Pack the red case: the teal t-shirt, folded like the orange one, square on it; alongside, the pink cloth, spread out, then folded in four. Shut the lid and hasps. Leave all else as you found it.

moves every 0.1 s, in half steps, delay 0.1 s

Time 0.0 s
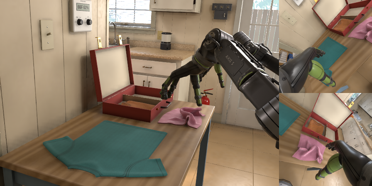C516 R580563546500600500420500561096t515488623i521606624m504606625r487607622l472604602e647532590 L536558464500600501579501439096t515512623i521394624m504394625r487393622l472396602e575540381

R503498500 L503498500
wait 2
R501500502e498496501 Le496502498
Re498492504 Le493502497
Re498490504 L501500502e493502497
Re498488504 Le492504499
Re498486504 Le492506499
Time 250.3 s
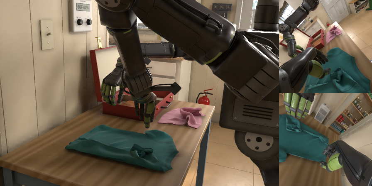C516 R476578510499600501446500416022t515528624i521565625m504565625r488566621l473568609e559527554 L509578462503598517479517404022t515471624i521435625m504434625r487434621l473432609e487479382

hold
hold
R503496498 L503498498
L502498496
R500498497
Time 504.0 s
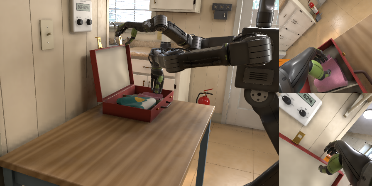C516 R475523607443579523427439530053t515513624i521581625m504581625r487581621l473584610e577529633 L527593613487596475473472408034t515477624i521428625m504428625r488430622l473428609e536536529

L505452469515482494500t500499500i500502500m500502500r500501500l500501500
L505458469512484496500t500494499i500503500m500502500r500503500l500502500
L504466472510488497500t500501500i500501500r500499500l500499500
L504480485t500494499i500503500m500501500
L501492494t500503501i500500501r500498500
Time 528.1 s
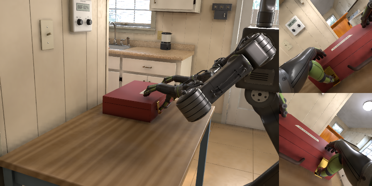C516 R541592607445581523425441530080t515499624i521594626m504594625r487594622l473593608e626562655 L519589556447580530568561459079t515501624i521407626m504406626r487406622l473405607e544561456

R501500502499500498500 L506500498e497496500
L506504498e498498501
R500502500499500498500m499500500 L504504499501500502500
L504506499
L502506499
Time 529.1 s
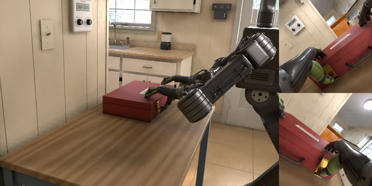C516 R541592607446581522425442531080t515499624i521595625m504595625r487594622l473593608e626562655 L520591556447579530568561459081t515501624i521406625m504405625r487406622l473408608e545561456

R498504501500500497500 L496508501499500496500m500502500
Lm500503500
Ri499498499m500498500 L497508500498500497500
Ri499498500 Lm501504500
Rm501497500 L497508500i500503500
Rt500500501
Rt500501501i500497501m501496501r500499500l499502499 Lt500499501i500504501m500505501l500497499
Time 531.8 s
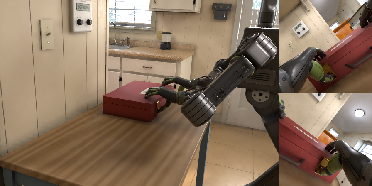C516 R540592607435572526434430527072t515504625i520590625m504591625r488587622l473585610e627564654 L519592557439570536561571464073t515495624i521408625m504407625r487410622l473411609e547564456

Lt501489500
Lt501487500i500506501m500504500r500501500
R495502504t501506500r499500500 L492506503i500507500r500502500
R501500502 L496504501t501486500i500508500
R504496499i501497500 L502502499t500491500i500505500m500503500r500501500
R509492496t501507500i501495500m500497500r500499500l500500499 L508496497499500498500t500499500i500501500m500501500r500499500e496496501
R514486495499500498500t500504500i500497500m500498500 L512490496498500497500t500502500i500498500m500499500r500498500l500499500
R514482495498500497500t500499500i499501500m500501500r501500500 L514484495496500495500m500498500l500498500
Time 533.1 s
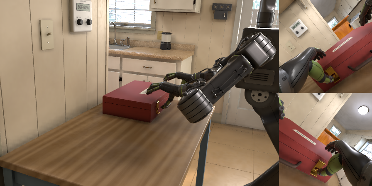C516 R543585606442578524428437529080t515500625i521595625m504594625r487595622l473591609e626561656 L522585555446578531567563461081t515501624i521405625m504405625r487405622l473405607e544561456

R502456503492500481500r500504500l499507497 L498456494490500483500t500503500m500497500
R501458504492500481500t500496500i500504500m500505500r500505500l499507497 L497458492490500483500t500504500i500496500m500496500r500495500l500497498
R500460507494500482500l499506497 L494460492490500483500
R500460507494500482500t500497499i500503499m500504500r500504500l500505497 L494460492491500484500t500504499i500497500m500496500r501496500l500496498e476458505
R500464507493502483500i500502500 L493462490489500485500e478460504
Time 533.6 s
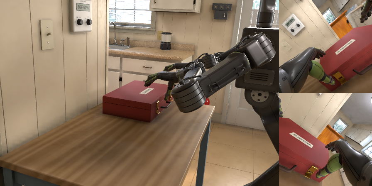C516 R544574608456588518418453533094t515492624i521602625m504601625r487602622l472600605e621554659 L521575553459588524576547455095t515508624i521398625m504399625r487398622l473401605e539552457

R499466508494500485500t500497499i500503499m500503500r500503500l500504498 L493466490491500487500t500503499i500498499m500497500r500497500l499495498e484466502
R499470508495500486500 L493470490493500487500
R499474508495500489500t500498500i500502500m500502500r500502500l499504498 L493472490495498489500t501502499i500498499m500498500r500498500l500498499
R499480506497500492500t500498500 L494478492494498492500
R501484504498500494500m500501500 L496484495495500494500t500501500
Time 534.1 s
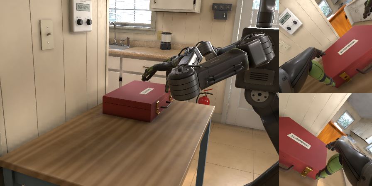C516 R544566610469594512413467536096t515489623i521605624m504605625r487606622l472603603e618547661 L519566551470594517581534452096t515511623i521399626m504395625r487394622l472397603e535543457

R501490502
hold
L502498499
hold
hold
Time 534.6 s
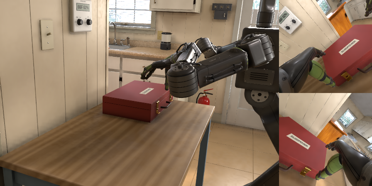C516 R543564610472595511412469536096t515488623i521604625m504606625r487607622l472604602e617546661 L519565550473595515582531452096t515512623i521399626m504394625r488393622l472395602e534542457

hold
hold
hold
hold
hold
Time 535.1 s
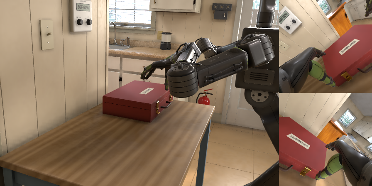C516 R543564610472595511412469536096t515488623i521604625m504606625r487607622l472604602e617546661 L519565550473595515582531452096t515512623i521399626m504394625r488393622l472395602e534542457

hold
hold
hold
hold
hold
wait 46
done
